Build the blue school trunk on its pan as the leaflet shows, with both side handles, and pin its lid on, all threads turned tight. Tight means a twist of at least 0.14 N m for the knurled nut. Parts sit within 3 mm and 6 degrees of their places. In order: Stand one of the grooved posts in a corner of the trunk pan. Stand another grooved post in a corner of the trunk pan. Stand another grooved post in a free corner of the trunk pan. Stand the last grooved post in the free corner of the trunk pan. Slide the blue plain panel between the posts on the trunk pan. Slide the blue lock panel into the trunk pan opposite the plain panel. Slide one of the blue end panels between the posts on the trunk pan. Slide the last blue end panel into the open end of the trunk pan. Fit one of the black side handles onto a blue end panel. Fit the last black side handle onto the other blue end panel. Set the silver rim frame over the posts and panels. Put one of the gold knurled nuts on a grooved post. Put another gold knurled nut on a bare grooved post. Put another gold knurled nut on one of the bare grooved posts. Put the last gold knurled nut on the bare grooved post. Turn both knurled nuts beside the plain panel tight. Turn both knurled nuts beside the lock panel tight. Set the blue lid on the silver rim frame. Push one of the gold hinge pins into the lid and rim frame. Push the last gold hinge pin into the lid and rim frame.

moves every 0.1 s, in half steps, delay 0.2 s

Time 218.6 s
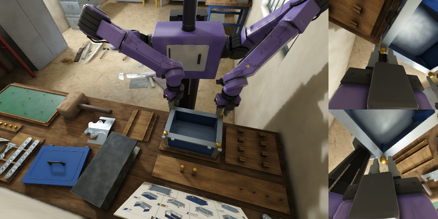C552 R507659381500600500430500429027e438557394 L565658366500600500400500491027e619549399

R498506501500590500500e531470518 L501502502500590500500e545540482
R498506501500624500500 L501502502500626500500
R500506500500642500500e558446539 L501502502500642500500e562562477
R501506502500648500500 L501502502500648500500
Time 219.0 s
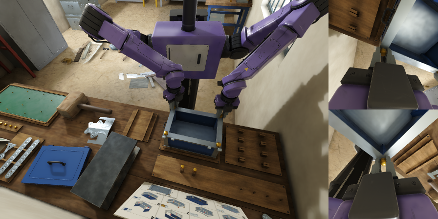C552 R507660381500600500417500444019e441556394 L565661366500600500400500509018e621551397

R501504502500650500500 L500502500500650500500e555566481
R501504502500650500500 L500502500500650500500
R501504502500644500500e572460545 L500502500500642500500
R500504500500606500500 L502502499500604500500
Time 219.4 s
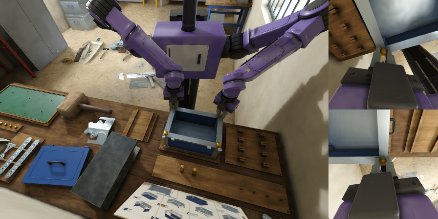C552 R507660381500600500402500518019e450547401 L565661366500600500436500577018e630560394

R500504500500554500510 L502502499500554500510
R500504500500480500509 L502502499500480500509e501498502
R500504500500420500500 L502502499500420500500
R500500500500378500500 L500500500500378500500e470458511
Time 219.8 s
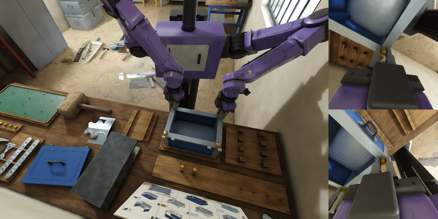C552 R507660381500600500429500571019e458542407 L565661366500600500491500600018e635567392

R500500500500360500500 L498498501500360500500
R498500501500354500500e430554450 L498498501500354500500e454444514
R500500500500352500500 L500498500500352500500
R499500498500352500500e435562453 L499500498500350500500e441440518
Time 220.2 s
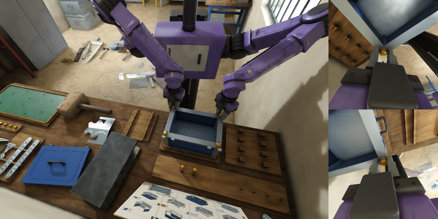C552 R507661381500600500404500528028e451546402 L565661366500600500445500583027e631562394

R499500498500360500500 L499500498500358500500
R499500498500398500500 L500500500500396500500
R500500500500448500473 L500500500500448500473
R500500500498522501500e506494505 L500500500500522500500e516512497
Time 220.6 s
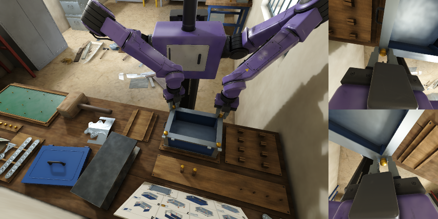C552 R507661381500600500409500458028e441556394 L565661366500600500404500526027e622552396

R502500501500582500500 L501500502501582502500
R502500501500624500500 L502500501501624502500e563556481
R502500501500642500500e558442539 L502500499500642500500
R502500501500648500500 L502500499500648500500
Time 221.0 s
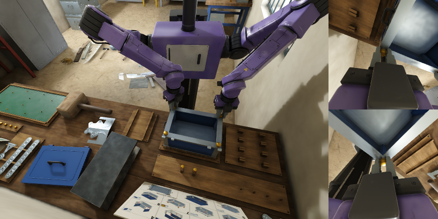C552 R507661381500600500417500443019e440557394 L565661366500600500400500510018e621551397

R500500500500648500500e568448546 L502500499500648500500e554564484
R500500500500648500500 L500500500500648500500
R500500500501642502500e569460548 L500500500500640500500
R499500498499604502500 L500500500500602500500
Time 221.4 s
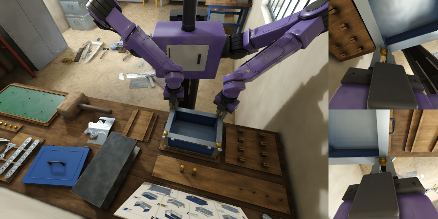C552 R507661381500600500402500519019e450547400 L565661366500600500437500578018e630561393

R499500498499552502510 L500500500500552500510
R499500498498478501509 L500500500500480500509
R500500500500416500500e457522469 L500500500500418500500e483474507
R498500501500376500500 L500500500500376500500
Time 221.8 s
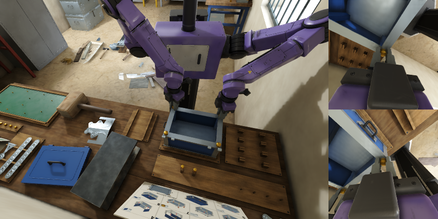C552 R507661381500600500430500571019e459542407 L565661366500600500491500600018e635568392

R498500501500358500500e428548449 L498498501500358500500
R498500499500354500500 L500500500500352500500e455444516
R500500500500352500500 L500500500500352500500
R499500498500352500500e437560457 L500500500500352500500e443442519
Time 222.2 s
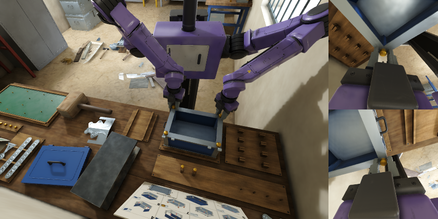C552 R507661381500600500404500528028e451547401 L565661366500600500444500583027e631562393

R499500498500360500500 L500500500500358500500
R499500498500398500500 L500498500500396500500
R500500500500450500473 L500498500500448500473
R502500499500522500500e505494503 L502498499500522500500e517512495
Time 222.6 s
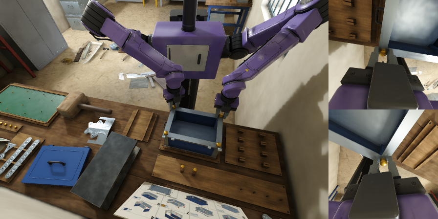C552 R507661381500600500414500449028e441556394 L565661366500600500401500517027e622553396

R502500499500582500500 L502500499500582500500
R502500501500624500500e543452531 L502500499501624502500
R502500501500642500500 L502500499501642502500
R502500501500648500500e563444543 L502500499500648500500e559564482
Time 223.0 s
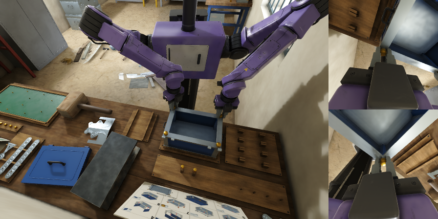C552 R507661381500600500417500444019e440557393 L565661366501600500400501510018e621552396

R500500500500648500500 L500500500500648500500
R500500500500648500500e572450549 L500500500500648500500
R500500500500642500500 L500500500500640500500
R500500500499604502500 L500500500500604500500
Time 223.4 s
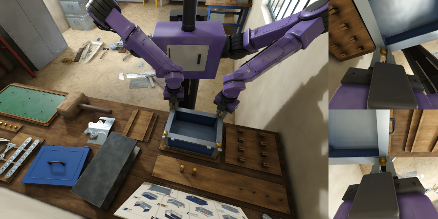C552 R507661381500600500402500519019e450548400 L565661366500600500437500578018e631561394

R500498500499560502500e529484520
hold
hold
hold
